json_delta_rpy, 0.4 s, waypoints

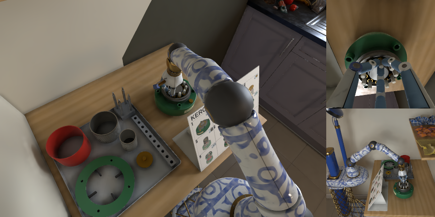R 643 -123 962, 13 -5 -99, 87 -48 14, 6, tips 0 -10 146, 10 6 146, -10 6 146. Base. Camera 264 264 1636, 39 -37 -84, -62 -78 5

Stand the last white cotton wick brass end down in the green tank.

{"arm": {"position": {"x": 0.2, "y": 0.0, "z": 6.7}, "grip": 0.08, "thumb": {"thumb_x": 0.0, "thumb_y": -3.1, "thumb_z": 0.3}, "index": {"index_x": 1.5, "index_y": 0.8, "index_z": 0.3}, "middle": {"middle_x": -2.4, "middle_y": 1.5, "middle_z": 0.4}}}
